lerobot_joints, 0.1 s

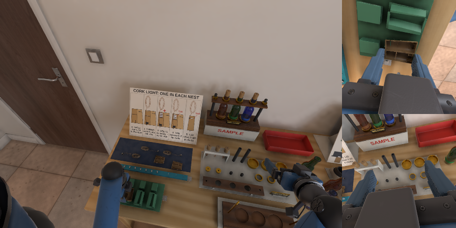R joints 31 -12 145 25 -83 -22, 452 -328 303, 82 0 -57, 0 -100 0, 94. L joints 12 -15 117 0 -102 -102, 331 271 50, 0 0 -100, -100 -1 0, 54. Torso joints 742. Base. Camera 108 14 866, 67 12 -73, 18 -98 0
{"right_j1.pos": 30.7, "right_j2.pos": -11.6, "right_j3.pos": 144.7, "right_j4.pos": 24.9, "right_j5.pos": -83.0, "right_j6.pos": -22.0, "right_grip.pos": 100, "left_j1.pos": 12.4, "left_j2.pos": -15.5, "left_j3.pos": 117.2, "left_j4.pos": -0.1, "left_j5.pos": -101.7, "left_j6.pos": -101.9, "left_grip.pos": 57, "t1.pos": 742.2, "forward.pos": 0.0, "left.pos": 0.0, "turn_left.pos": 0.0}

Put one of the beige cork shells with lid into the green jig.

{"right_j1.pos": 30.6, "right_j2.pos": -11.6, "right_j3.pos": 144.7, "right_j4.pos": 24.9, "right_j5.pos": -83.0, "right_j6.pos": -21.9, "right_grip.pos": 100, "left_j1.pos": 12.6, "left_j2.pos": -15.7, "left_j3.pos": 116.3, "left_j4.pos": -0.1, "left_j5.pos": -100.6, "left_j6.pos": -102.1, "left_grip.pos": 53, "t1.pos": 742.2, "forward.pos": 0.0, "left.pos": 0.0, "turn_left.pos": 0.0}
